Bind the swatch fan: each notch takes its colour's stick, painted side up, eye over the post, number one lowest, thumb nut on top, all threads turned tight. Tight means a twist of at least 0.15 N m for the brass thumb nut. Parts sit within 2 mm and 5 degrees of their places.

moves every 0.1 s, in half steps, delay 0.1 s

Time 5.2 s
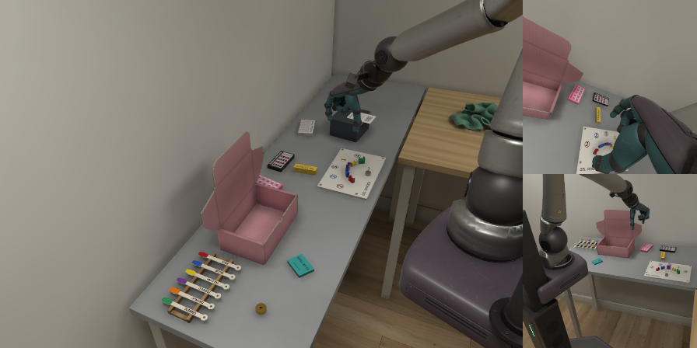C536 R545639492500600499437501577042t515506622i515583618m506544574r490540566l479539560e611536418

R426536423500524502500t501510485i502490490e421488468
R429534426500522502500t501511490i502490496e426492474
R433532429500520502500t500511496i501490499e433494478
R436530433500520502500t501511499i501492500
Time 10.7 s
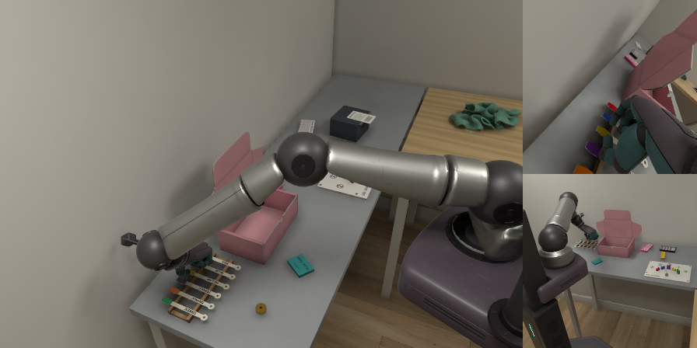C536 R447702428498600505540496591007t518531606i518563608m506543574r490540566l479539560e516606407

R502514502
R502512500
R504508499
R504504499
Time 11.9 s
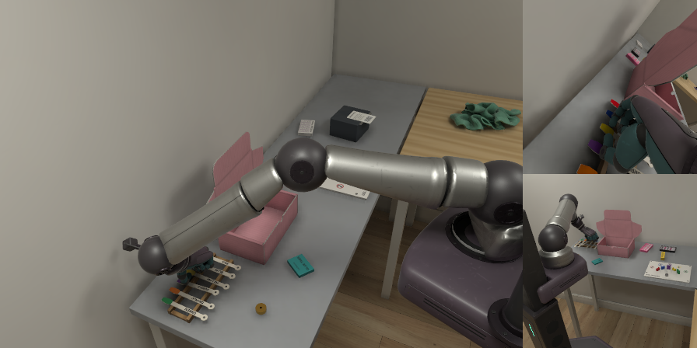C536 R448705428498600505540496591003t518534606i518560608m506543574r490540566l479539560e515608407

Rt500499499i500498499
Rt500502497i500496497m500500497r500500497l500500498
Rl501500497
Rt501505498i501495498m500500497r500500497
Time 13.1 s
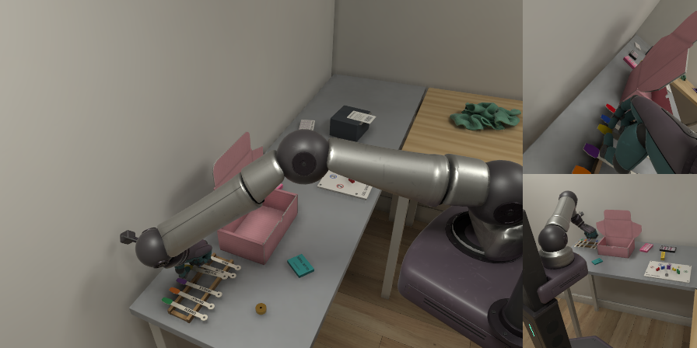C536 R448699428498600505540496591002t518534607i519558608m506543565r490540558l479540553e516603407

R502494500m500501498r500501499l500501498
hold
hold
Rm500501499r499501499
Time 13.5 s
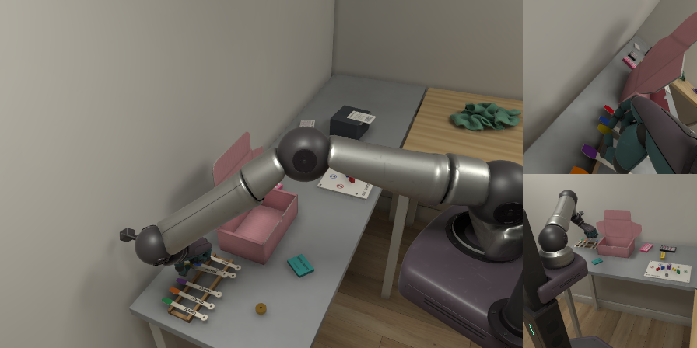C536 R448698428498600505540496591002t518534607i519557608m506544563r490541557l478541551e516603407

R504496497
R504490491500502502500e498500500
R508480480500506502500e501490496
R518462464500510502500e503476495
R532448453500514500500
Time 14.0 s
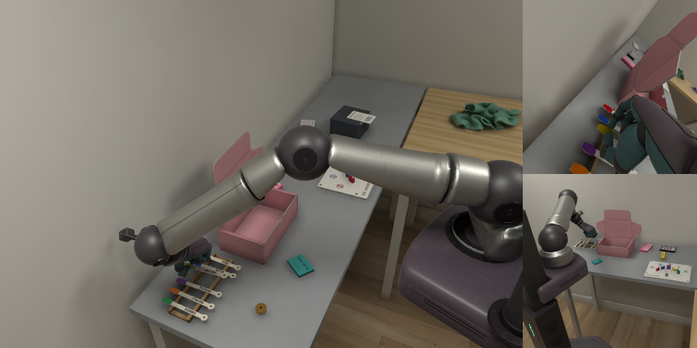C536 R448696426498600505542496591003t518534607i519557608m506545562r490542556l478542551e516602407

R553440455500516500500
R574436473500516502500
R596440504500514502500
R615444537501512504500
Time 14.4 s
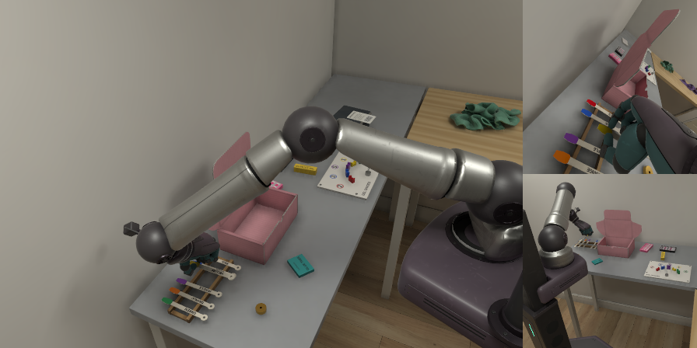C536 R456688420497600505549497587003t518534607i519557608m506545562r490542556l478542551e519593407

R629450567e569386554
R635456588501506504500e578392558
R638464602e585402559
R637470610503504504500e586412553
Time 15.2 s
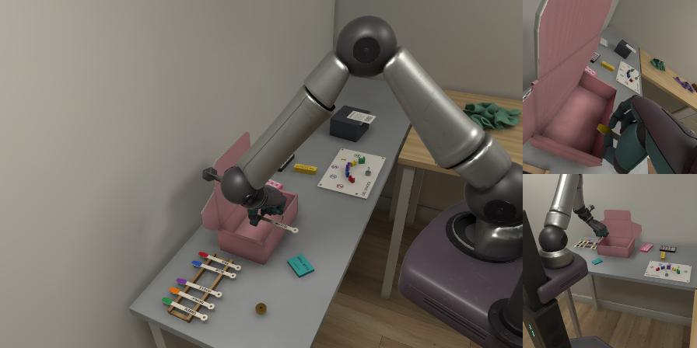C536 R495677449493599508554498584003t518534607i519557608m506545562r490542556l478542551e543561422

R615494635503510504500e565468542
R612498637503512504500
R610502640503514504500
R609504642503516506500
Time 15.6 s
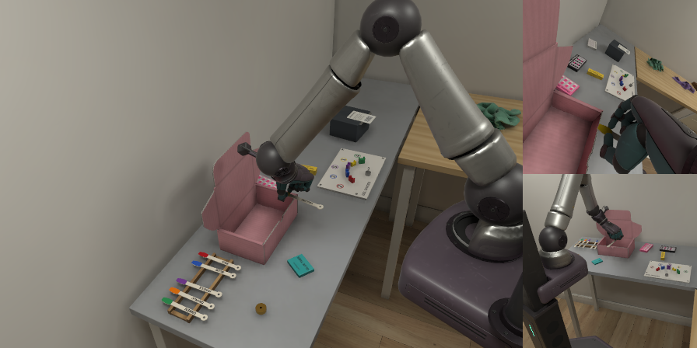C536 R515676473491599509560498580003t518534607i519557608m506545562r490542556l478542551e555555431

R605506643503516506500e544500551
R603506645503516506500e543508555
R603508645503518504500e540516560
R603510645503518504500e538522562
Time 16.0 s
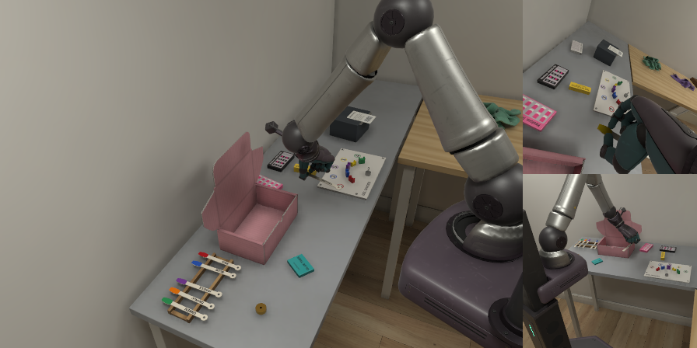C536 R528677493489599511566499575003t518534607i519557608m506545562r490542556l478542551e561554437

R601514644503518504500e535528565
R601518644503518504500e535536567
R601522644503520504500e534544571
R599526644503520504500e536552572
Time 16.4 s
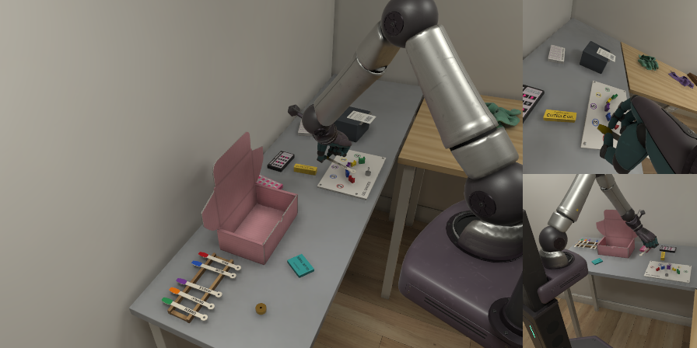C536 R544680516489599513573500569003t518534607i519557608m506545562r490542556l478542551e567558447

R594532639505518503500e535560575
R590540627505516503500
R575552606502514502500
R556558581502510502500
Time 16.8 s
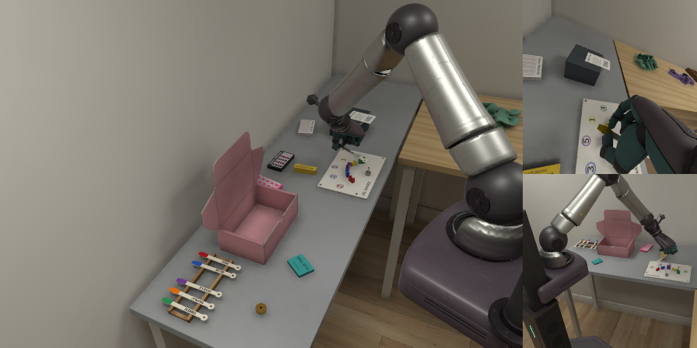C536 R560686539488598515580500560003t518534607i519557608m506545562r490542556l478542551e573570461

R536556550
R519548527502504500500
R510530510
hold
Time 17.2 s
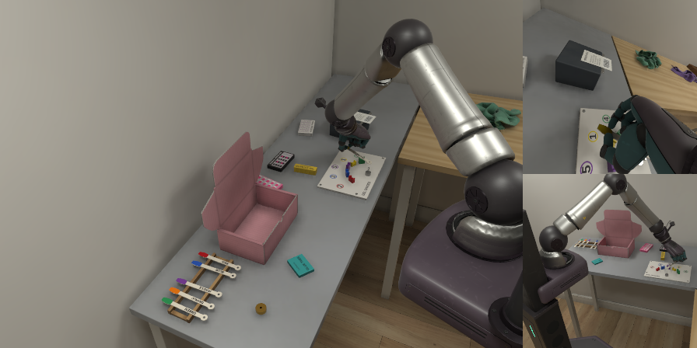C536 R564694546489598516582500558003t518534607i519557608m506545562r490542556l478542551e574577466

hold
hold
R500500498
hold
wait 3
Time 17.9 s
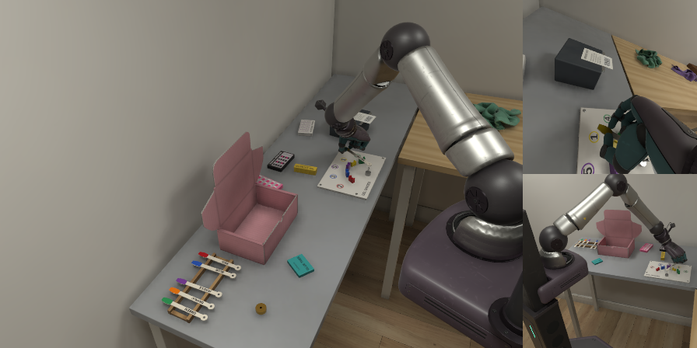C536 R564695546489598516582500558003t518534607i519557608m506545562r490542556l478542551e573578466

R499500496
hold
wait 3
R502504498500500502500
R501508496
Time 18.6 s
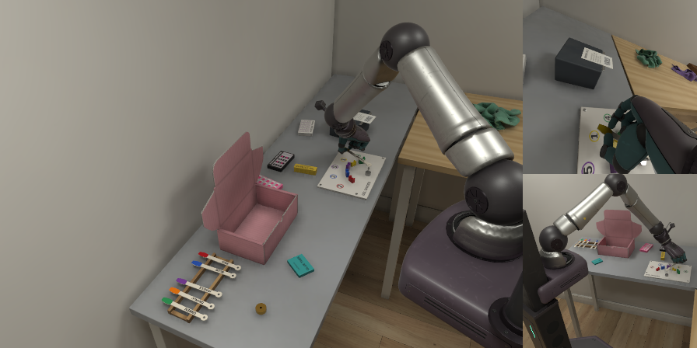C536 R564695546489598516582500558003t518534607i519557608m506545562r490542556l478542551e573579466

R501512496
R502510498
R500508500
R500506500
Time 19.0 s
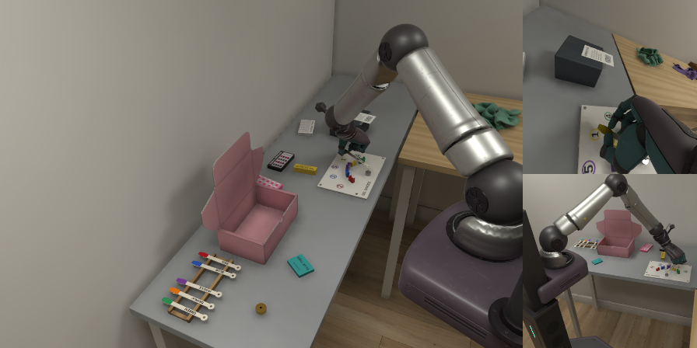C536 R564697546488598516582500558003t518534607i519557608m506545562r490542556l478542551e572579467

R500504500
R502504498
hold
hold
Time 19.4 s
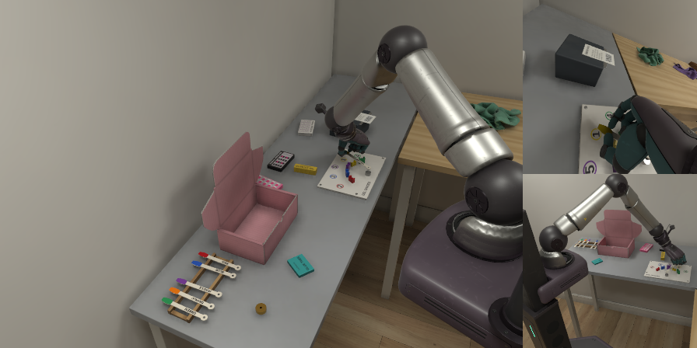C536 R564698546488598516582500558003t518534607i519557608m506545562r490542556l478542551e572580467

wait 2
R500504498502500500500
R500508500
R500512500
R500512500
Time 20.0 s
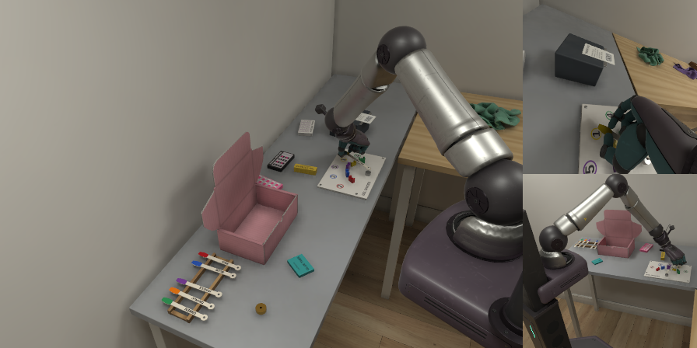C536 R564699546488598517582500558003t518534607i519557608m506545562r490542556l478542551e571581467

R502514498
R502514498
R502514498e502514508
R500512500
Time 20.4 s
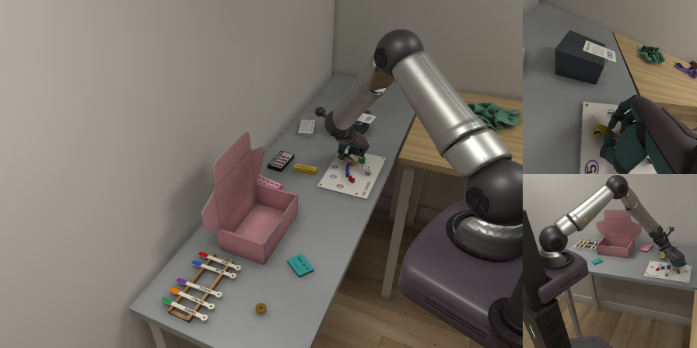C536 R564701546488598517582500558003t518534607i519557608m506545562r490542556l478542551e571582468

R502510500
hold
R502504498
hold
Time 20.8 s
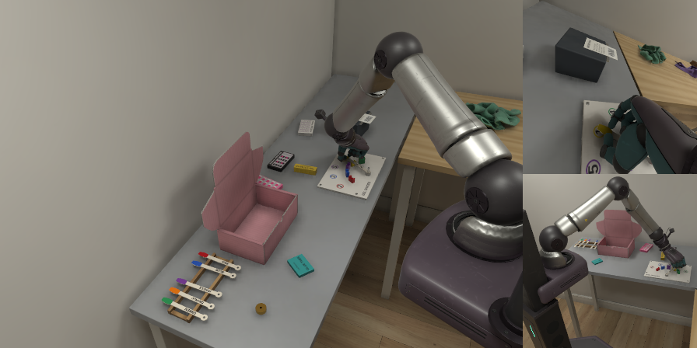C536 R564703546488598517582500558003t518534607i519557608m506545562r490542556l478542551e571584468

hold
hold
Rt500504498i501497499r500501500
Rt500501499i500499499
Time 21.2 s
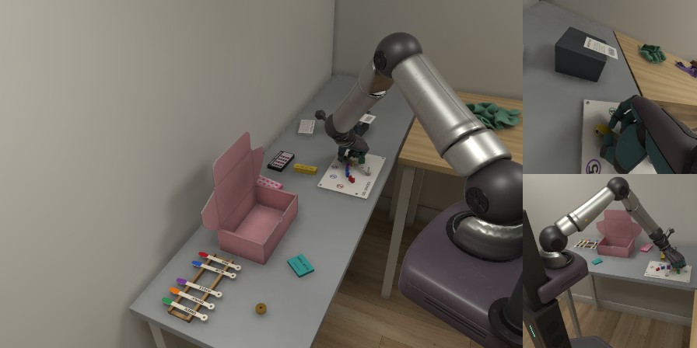C536 R564703546488598517582500558003t518534607i519557608m506545562r490542556l478542551e571584468

Rt500499500i500501500r500499500
Rt500496500i499503500r500499500
Rt500494501i499506500
Rt500494500i499509500m500499505r500499504l500499504
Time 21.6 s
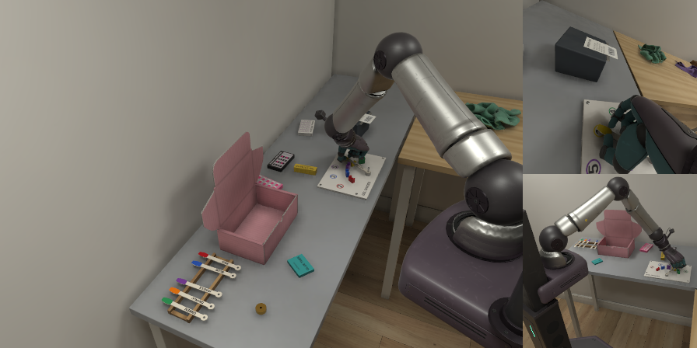C536 R564703546488598517582500558006t518531606i518559608m506545562r490542556l478542551e571584468

Rm500498507l500499503
Rm500499508r500499507l501498506
Rm500500506l500500503
Rm500500505r500500504l500500503
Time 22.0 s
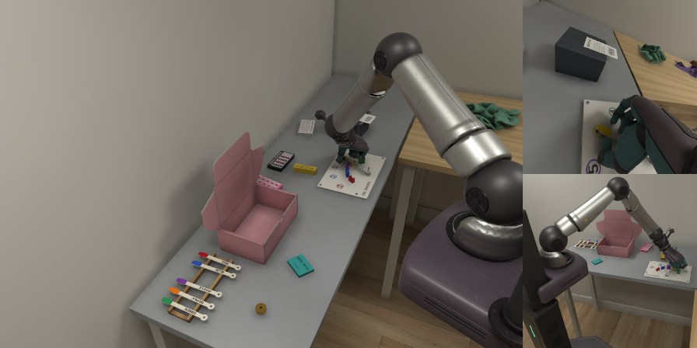C536 R564703546488598517582500558014t518527606i518567608m506543570r490540562l478540556e571584468

R500496500r500500502l500500502
R500490500r500500502
R500480498t499500500m500500501r500500502
R499460494l501500501
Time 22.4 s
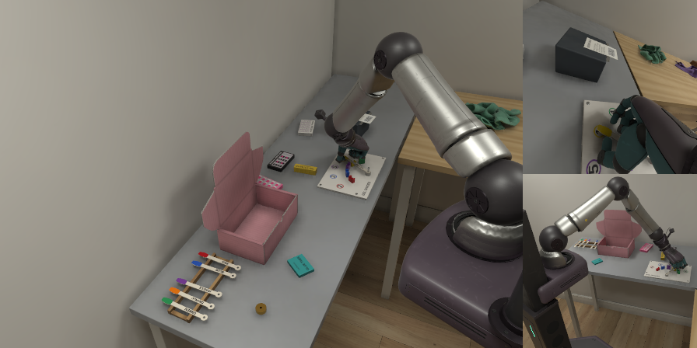C536 R564703546488598517582500558014t518527606i518567608m506543574r490540565l478540558e571584468

R494444489
R488430482
R483430475l500499501
R485442476
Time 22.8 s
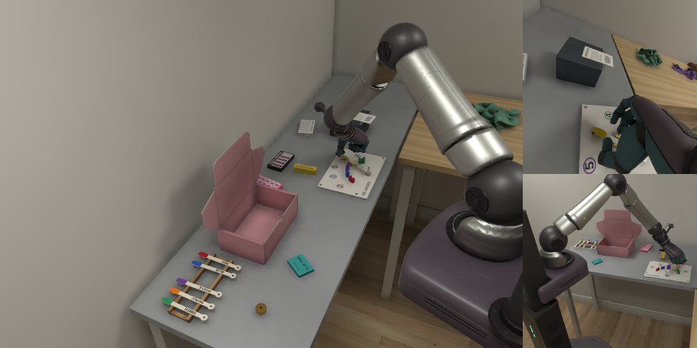C536 R562693544488598517582500558014t517527606i518567608m506543574r490540566l479539559e572576464

R488458480
hold
R497488493
hold
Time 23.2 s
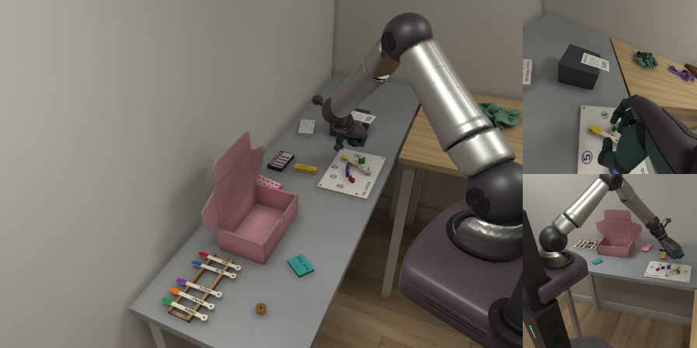C536 R561688542488598517582500558014t517527606i518567608m506543574r490540566l478539560e572572462

hold
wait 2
Rt501498504i499503505
Rt501488514i497515515
Rt500474517i497529516
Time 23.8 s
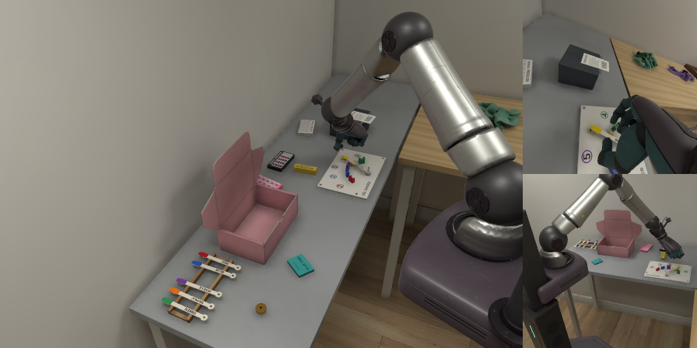C536 R561688541488598517582500558016t517525609i517569611m506543574r490540566l478539560e572572462

Rt498467512i499533509
Rt499474504
Rt498486500
Rt499494499
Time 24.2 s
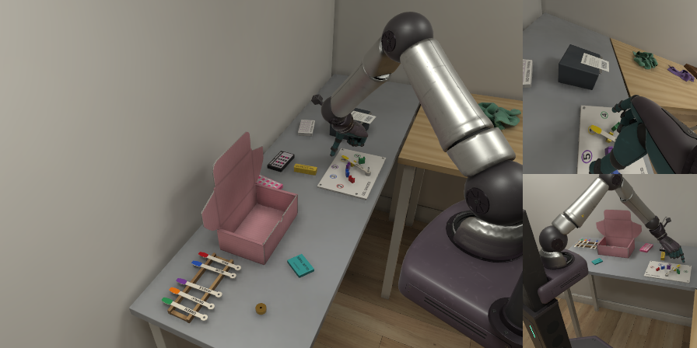C536 R561688541488598517582500558067t517492624i515605624m506543574r490540566l478539560e572572462

hold
R500498498t499509501i500495502e507502505
R494494489500498500500t500516501i500489501
R485490476500496500500i500489501
R470484451500492500500t500511500i500488500
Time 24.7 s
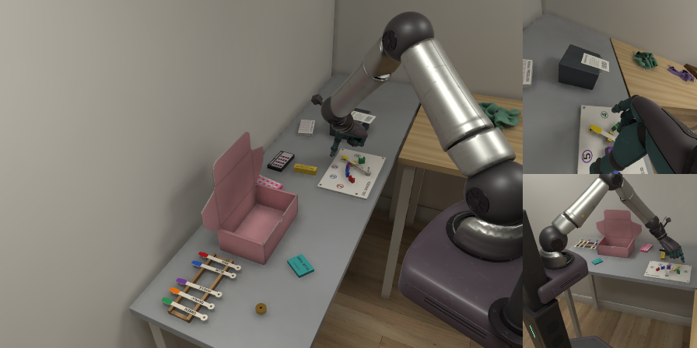C536 R560688541488598517582500558060t515497625i515600625m506543574r490540566l478539560e573572462

R451478424500488500500t500512500i500488500
R434474399500486498500t500514500i500487500
R424474380498482498500t500513500i500488500e468452439
R416478370497482496500t500510500i500488500e468454437
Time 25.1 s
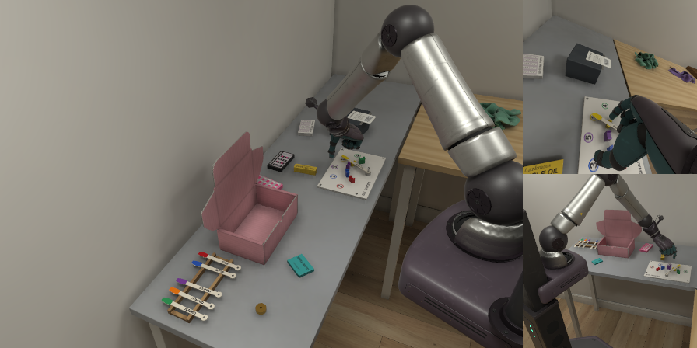C536 R554685532488598516578499562036t515512625i515584625m506543574r490540566l478539560e569566456

R413480364497480496500t500508500i500488500e469458437
R412482362497480496500t500508500i500488500e466464437
R410484362497480496500t500509500i500489500e466470437
R411484364497480496500t500502499i500496499r500500499e466476441
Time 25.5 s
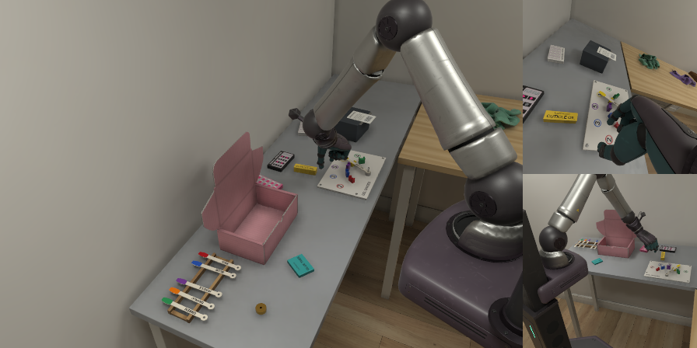C536 R540682511488598514572499570018t515524625i515570626m506543574r490540566l478539560e564560446

R411486364497480496500t500508498i501492498m500500497r500500497l501501498e467482443
R411486364497480496500t500501500i500498500m500501500r500499500l501500500e467486445
R411488364497480494500t500505499i500495499m500500499r500500499l500500499e464492450
R411490364497480494500t500505499i500494499m500500497r500500497l500500497e462498452
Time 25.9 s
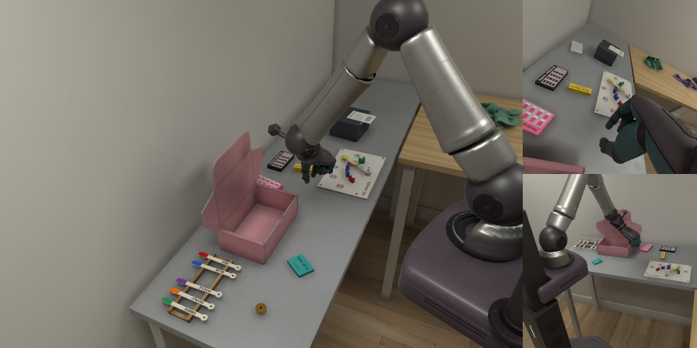C536 R526680490488599512564498577006t515531623i516561624m506544573r490540565l479539558e559556437

R407490367497482494500t500499500i499500500m500500501r500500501l500500501e459504455
R405492367499484494500t500502500i500498500m500500501r500501500l501500500e455510456
R402494370499486494500t500498501i500503501m500500503r500500503l500500502e449518457
R398496373499486494500t500504499i500497499m500500499r500500499l500501499e443526460
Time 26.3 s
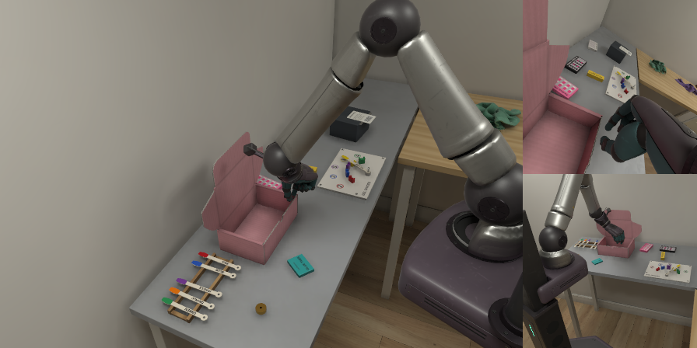C536 R511678469491599510556497583004t515532623i516559624m506544573r490540565l479539559e552556429

R395498376497488494500t500498501i500504501m500500501r500500501l500500501
R393504378497490494500i499503501r500500501
R390510383497492494500i499504501
R387520389499494494500e423568458
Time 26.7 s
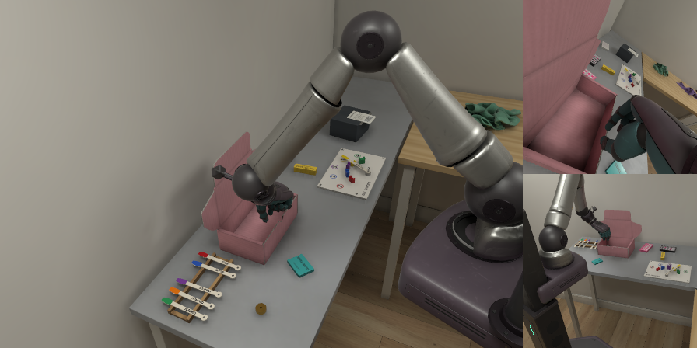C536 R495678449494599508550496587005t515532624i516561625m506544574r490540565l479539559e543560423

R387530401i500501500e421582460
R396546426499498496500
R407560453
R426572488500498498500
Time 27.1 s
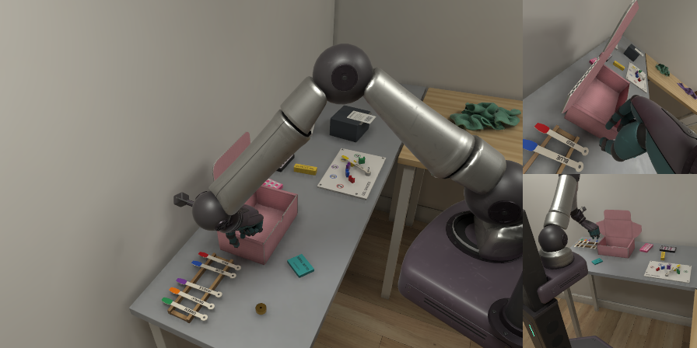C536 R477682433497600508547495588007t515531624i515562625m506544574r490540566l479539559e531572416

R442578515500498498500
R463566530
R477550531
R490528522
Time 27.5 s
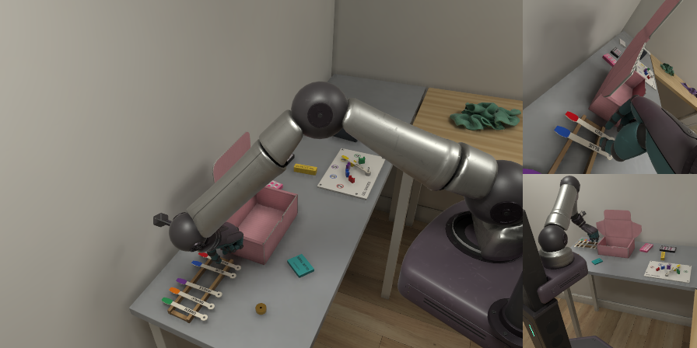C536 R466694433498600507547494588007t515531624i515562625m506544574r490540566l479539559e523586414

hold
hold
hold
hold
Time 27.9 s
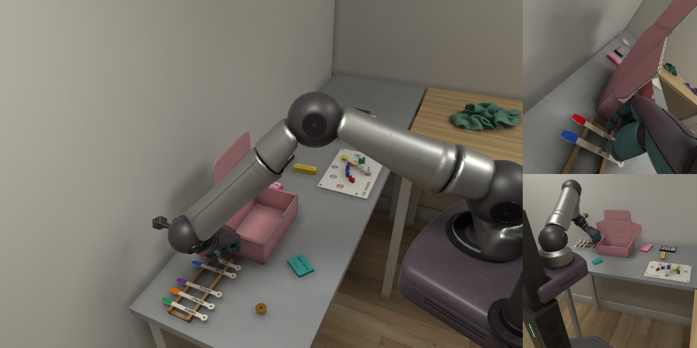C536 R464698436498600507547494588007t515531624i515562625m506544574r490540566l479539559e521590415

hold
hold
R504496501
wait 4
R503506504
R503512506
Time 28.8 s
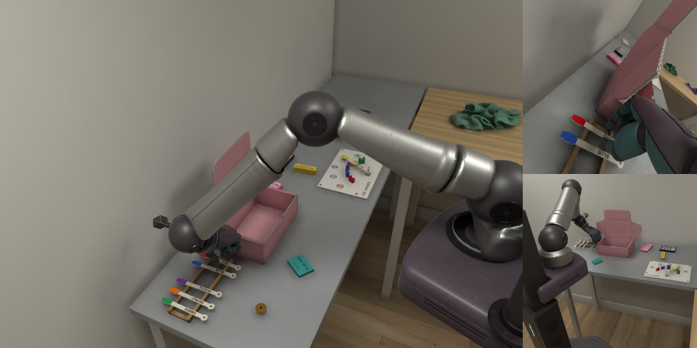C536 R465697436498600507547495588007t515531624i515562625m506544574r490540566l479539559e522590415

R503516506
R505516505
R505516503
R504514501
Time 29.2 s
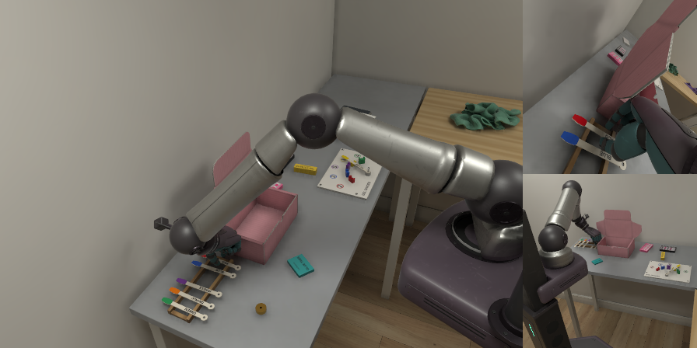C536 R465700437498600507547495588007t515531624i515562625m506544574r490540566l479539559e521591415

R502510500
R502506500
hold
hold
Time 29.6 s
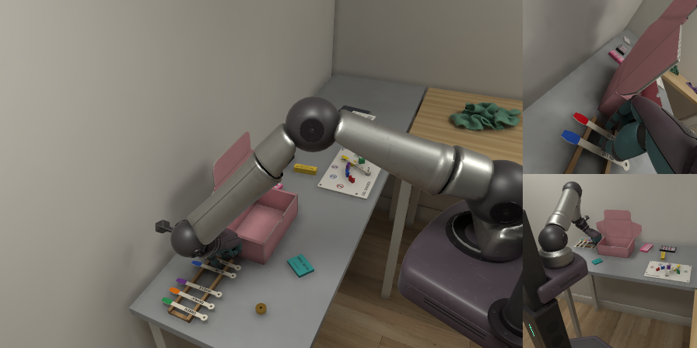C536 R465702437498600507547494588007t515531624i515562625m506544574r490540566l479539559e521592415

hold
R502500500t500505500i500496500
R502500500498500502500
Rt500505500i501495500
R502500498t500505500i501494500
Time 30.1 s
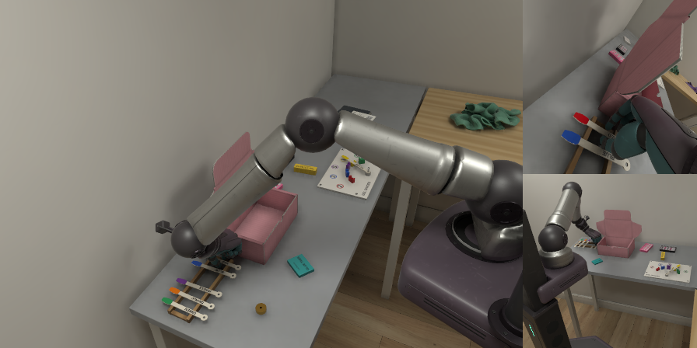C536 R465702437498600507547495588002t515535625i515560626m506544574r490540566l479539559e521592415

Rt500505500i501494500
Rt500501500
Rt500504498i501493497m500500499r500500499l500500499
Rm500500497r500500497l500501498
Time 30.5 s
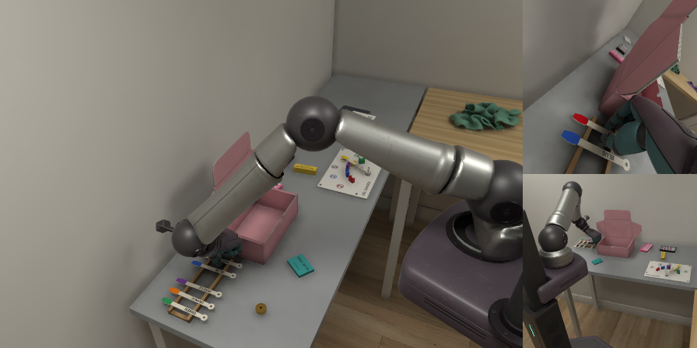C536 R465702437497600507547495588000t515537625i516559627m506544574r490540566l479539559e521592415

Rt500507498i501491497l501500497
Rm500500497r500500497l501500497
Rm500500497r500501498l500501498
R502498500i501492498m500500497r500501498
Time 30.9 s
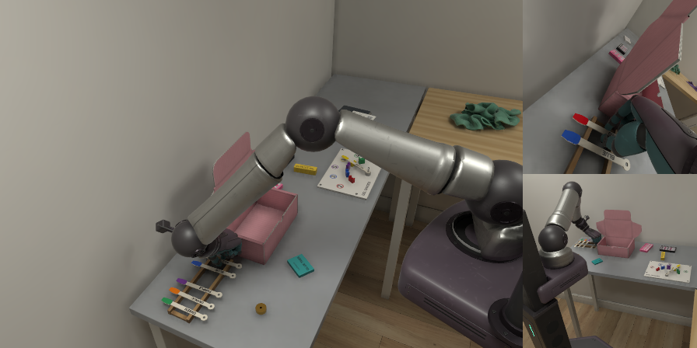C536 R465702437497600507547495588000t515537625i516558626m506544571r490540563l479539556e521592415

R502492500e501500506
R502484498e503494504
R498472490e504488499
R492464479e501490494
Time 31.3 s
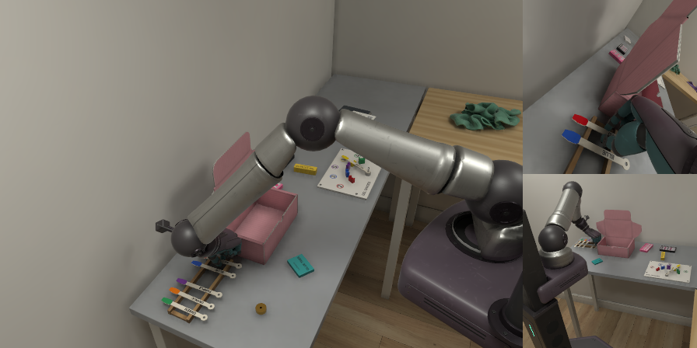C536 R465701436497600507547495588000t515537625i516557626m506544569r490541561l478540556e521591416

R484472460
R475482446
R469494435
R471500434
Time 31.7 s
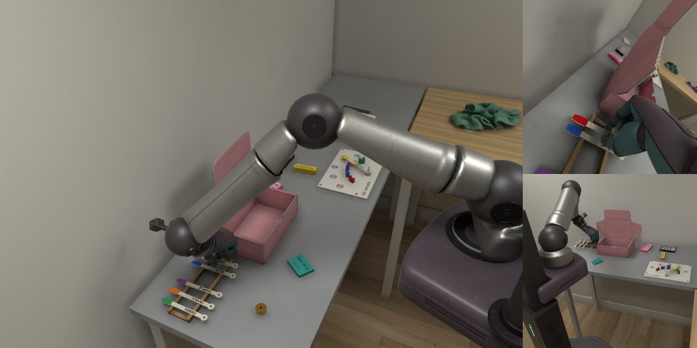C536 R462697432497600507547496588000t515537625i516557626m506544569r490541561l478540556e521591414

R478506449
R486510468
hold
hold
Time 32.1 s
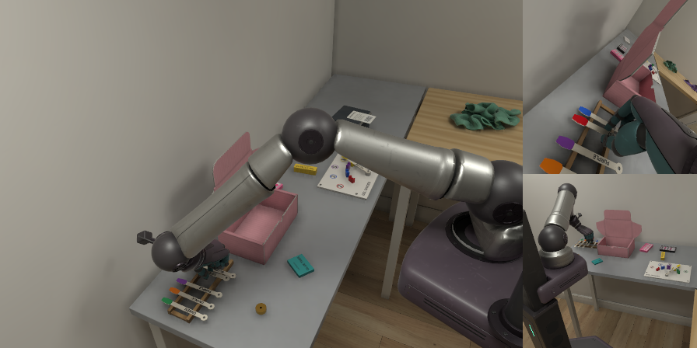C536 R458698423497600507547495588000t515537625i516557626m506544569r490541561l478540556e518595408

R502500498t502507498i501493498r500500499l501500499
hold
hold
R502504498502508500500
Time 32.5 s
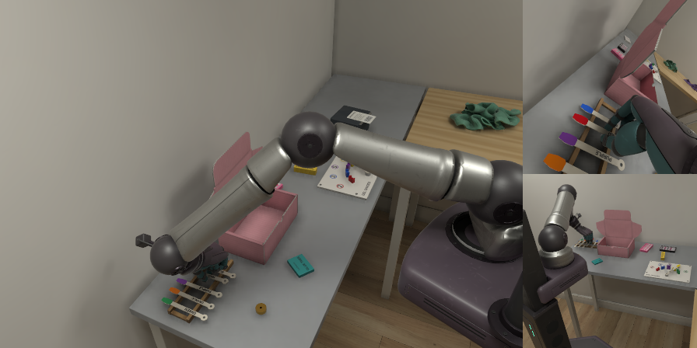C536 R458699422497600507547495588000t515537625i516558626m506544569r490541561l479540555e518596408

R501508496504514501500
R501514496504516501500
R504514497504512501500
R504512499
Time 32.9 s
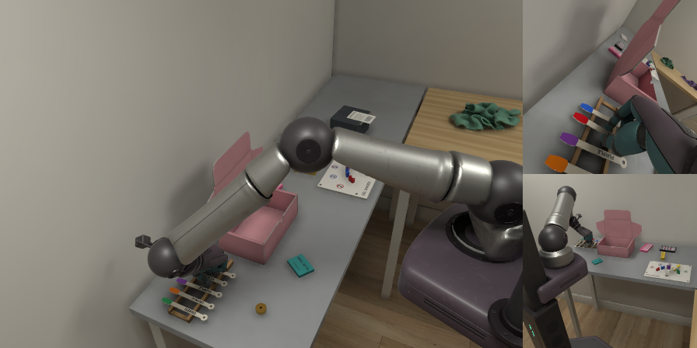C536 R457700422497600508551494586000t516537625i516558626m506544569r490541560l479540555e517598406

R502508500
R502506500
hold
hold
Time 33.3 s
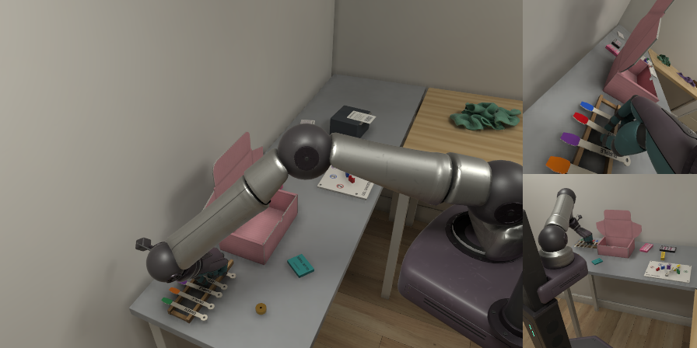C536 R457702422498600509554493584000t516537625i516558626m506544569r490541560l479540555e516601406

hold
Rt500504499i501496499
Rt500499500i500499500
R504498501t500498500i500502500
Rt500496500i499504500
Rt500494500i499507499m500500501r500500501l500500501
Ri500505499m500500502r500500502l500500502
Rt500498499i500502499
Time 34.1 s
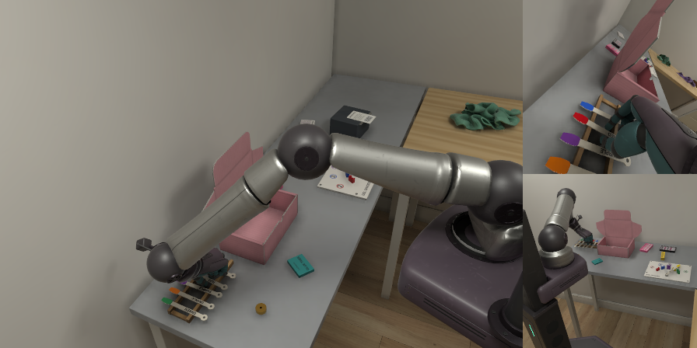C536 R458702422498600509554493584005t516533625i515561626m506544569r490541561l479540555e517601406

Rm500500502r500500502
R502498500i500499500m500500502r500500502l500500502
Rm500500502
Rm500500502r500500502
Rm500500502l500499501
R502494500r500500502
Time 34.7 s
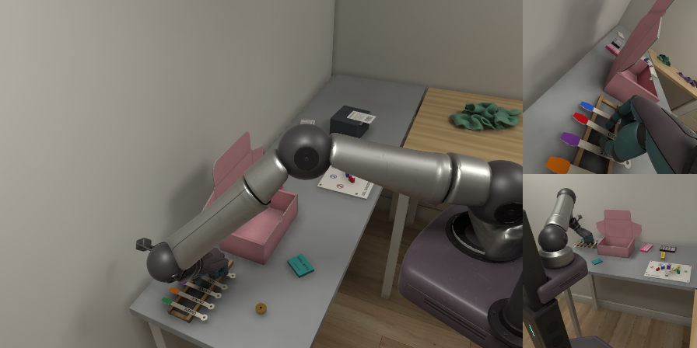C536 R458702422498600509554493584007t516531624i516563625m507544573r490541565l479540558e517601406

R502488500
R502478500l500499501
R502466500
R504462501
